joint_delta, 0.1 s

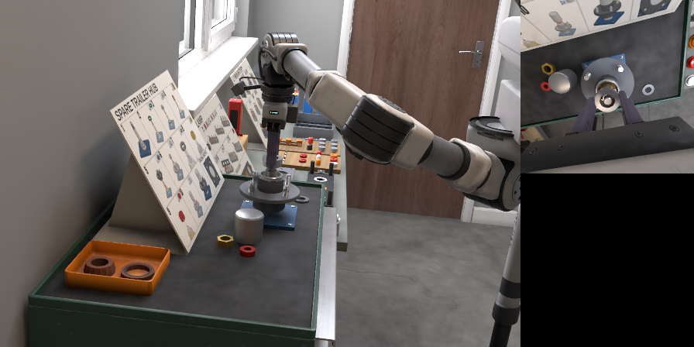R joints -47 110 75 106 66 98 -65, 677 -87 142, 0 -1 -100, 1 -100 1, 42. Torso joints 647. Base. Camera 582 1265 567, 8 -94 -33, -99 -11 7

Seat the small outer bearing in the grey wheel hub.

R498487518516517483495490 B500500500
